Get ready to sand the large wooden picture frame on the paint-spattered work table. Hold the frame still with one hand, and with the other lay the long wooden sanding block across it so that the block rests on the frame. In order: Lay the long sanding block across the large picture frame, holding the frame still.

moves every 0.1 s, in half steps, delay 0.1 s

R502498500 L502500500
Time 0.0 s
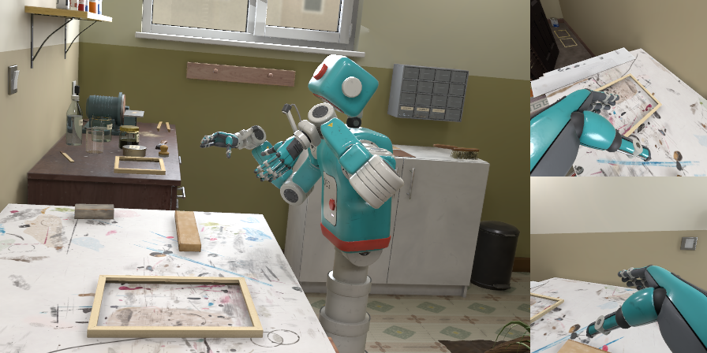C512 R472575679480543412410457500063t510492581i514569582m503570583r492570580l481569568e533605709 L502562579421553531512464592063t510508581i514430582m503430583r492430580l481431568e560560548

Lt500501500i500498500
Lt500505498i500493497m500496498r500498499
L504498501t500511494i500488493m500490494r500493496l500496498
Lt499514491i500482488m500487492r500487492l499492494
Lt500512490i500489491m500488492r500487491l498488490
Li500492493m500491493l498489489
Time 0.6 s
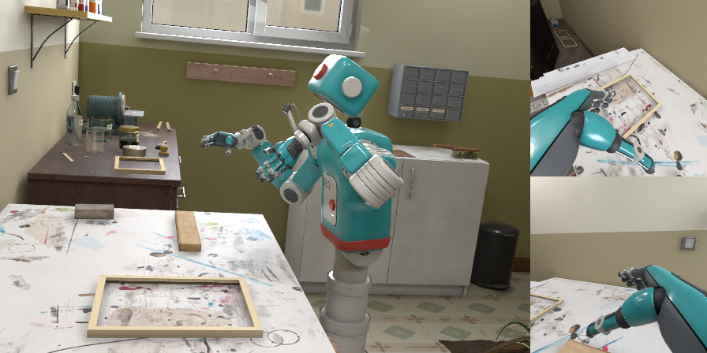C512 R472575679480543412410457500063t510492581i514569582m503570583r492570580l481569568e533605709 L503562579421553531512464592063t509520575i514417575m503419576r492420575l481426564e560560548

Li500495495r500494495l499493492
hold
Li500497496
hold
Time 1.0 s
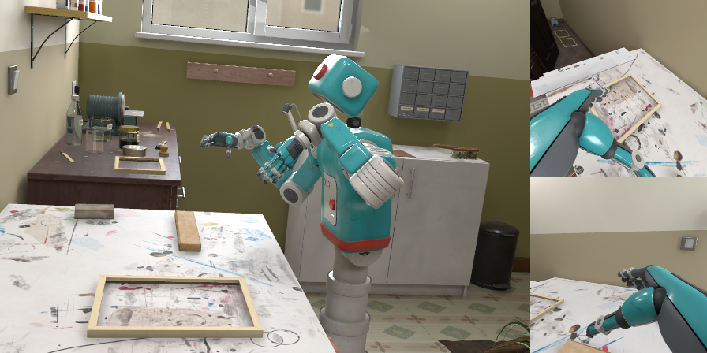C512 R472575679480543412410457500063t510492581i514569582m503570583r492570580l481569568e533605709 L503562579421553531512464592063t510525569i514413572m503412571r492412568l480418556e560560548

hold
hold
Ll500498498
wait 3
R501494504
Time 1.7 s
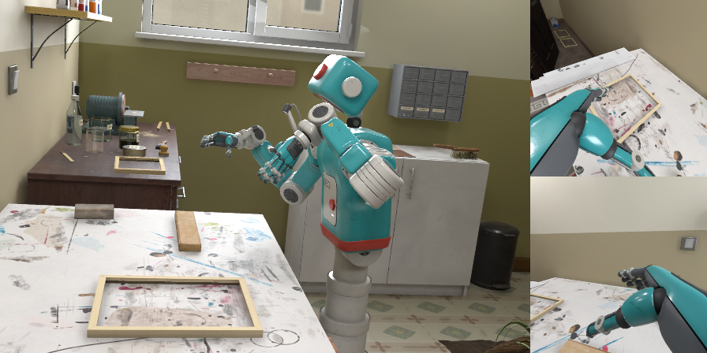C512 R472575679480543412410457500063t510492581i514569582m503570583r492570580l481569568e533605709 L503562579421553531512464592063t510525569i514412571m503412571r492412568l479417554e560560548

R500474518504504501500e482486507
R500440543506512501500e464470515
R503408568506520501500e453450523
R516388583502528500500e453438529
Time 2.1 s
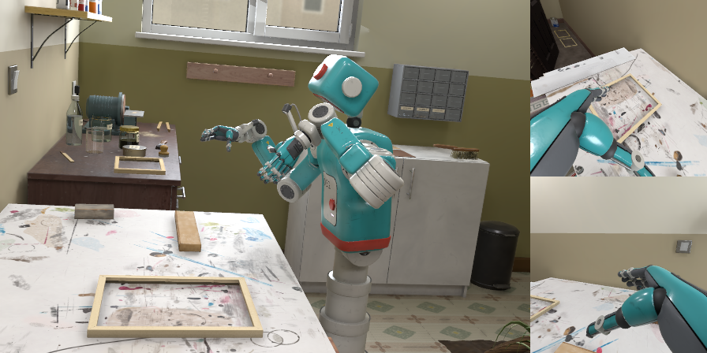C512 R471569684476545414410457502063t510492581i514569582m503570583r492570580l481569568e530602710 L503562579421553531512464592063t510525569i514412571m503412571r492412568l479417554e560560548

R532390584496530499500e464436527
R537412569494524501500e475446522
R529448540494516501500e487468512
R513480515
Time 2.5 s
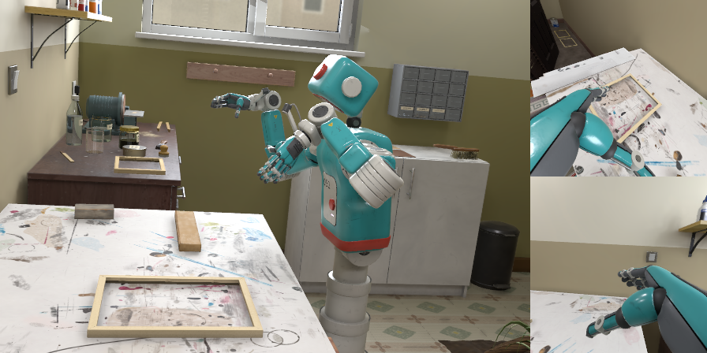C512 R476546702459544420412457522063t510492581i514569582m503570583r492570580l481569568e521588717 L503562579421553531512464592063t510525569i514412571m503412571r492412568l479417554e560560548

hold
hold
hold
hold
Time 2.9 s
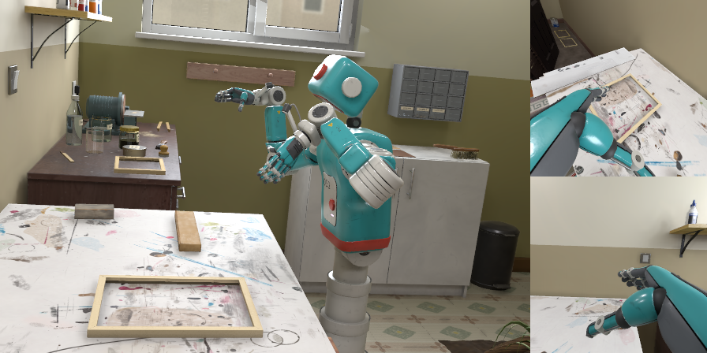C512 R477544703458543420413457524063t510492581i514569582m503570583r492570580l481569568e521587717 L503562579421553531512464592063t510525569i514412571m503412571r492412568l479417554e560560548

hold
R504498499
R506498499
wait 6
L496502509498504498500t500497504i500512508m500508507r500508506l502506507
